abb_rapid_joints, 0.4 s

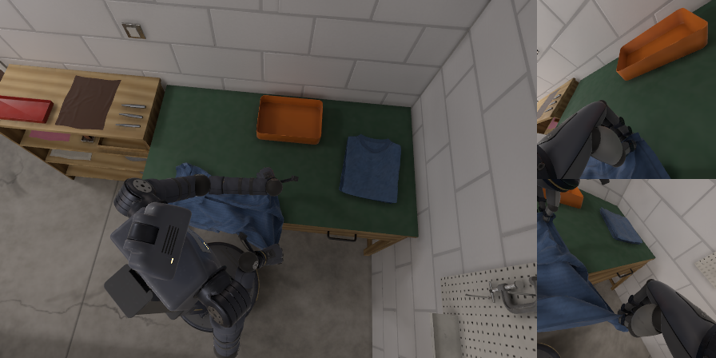R joints -26 16 -26 142 -26 -87 46, 302 -179 958, 0 0 -100, 94 -34 0, 0, tips 15 41 124, 22 50 126, 3 47 126, -12 47 122, -27 49 110. L joints 36 2 -53 72 -7 -106 106, 545 81 898, 0 0 -100, -44 -90 0, 0, tips 16 -32 123, 21 -45 124, 3 -45 125, -13 -47 121, -28 -49 109. Torso joints 851. Base. Camera 144 -309 2361, 26 25 -93, 71 -70 0
T_ROB_R: MoveAbsJ [-26.3,15.5,-25.7,142.0,-26.2,-86.8,45.5], vmax, fine, tool0;
T_ROB_R: g_MoveTo 0.0;
T_ROB_R: Set_thumb [15.0,41.3,123.9];
T_ROB_R: Set_index [22.0,49.8,125.5];
T_ROB_R: Set_middle [2.9,47.4,125.6];
T_ROB_R: Set_ring [-12.5,47.1,121.6];
T_ROB_R: Set_little [-27.1,48.7,109.6];
T_ROB_L: MoveAbsJ [35.7,2.0,-52.8,72.2,-6.6,-106.1,105.9], vmax, fine, tool0;
T_ROB_L: g_MoveTo 0.0;
T_ROB_L: Set_thumb [15.6,-32.4,123.1];
T_ROB_L: Set_index [20.9,-45.4,124.0];
T_ROB_L: Set_middle [3.4,-44.9,124.6];
T_ROB_L: Set_ring [-12.6,-47.2,121.2];
T_ROB_L: Set_little [-28.0,-49.2,109.4];
Set_torso [851.2];
Set_base [0.0,0.0,0.0];

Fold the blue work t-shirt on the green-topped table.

T_ROB_R: Set_thumb [21.5,82.9,97.2];
T_ROB_R: Set_index [17.4,22.6,110.4];
T_ROB_R: Set_middle [5.8,34.7,118.3];
T_ROB_R: Set_ring [-12.5,47.1,121.5];
T_ROB_R: Set_little [-27.6,49.6,109.6];
T_ROB_L: MoveAbsJ [35.7,2.1,-52.8,72.6,-6.6,-106.5,105.8], vmax, fine, tool0;
T_ROB_L: g_MoveTo 0.3;
T_ROB_L: Set_thumb [20.4,-71.9,102.2];
T_ROB_L: Set_index [18.1,-24.0,111.9];
T_ROB_L: Set_middle [5.5,-35.2,118.2];
T_ROB_L: Set_ring [-12.6,-47.1,121.2];
T_ROB_L: Set_little [-28.0,-49.1,109.4];
Set_base [-0.1,0.0,0.0];
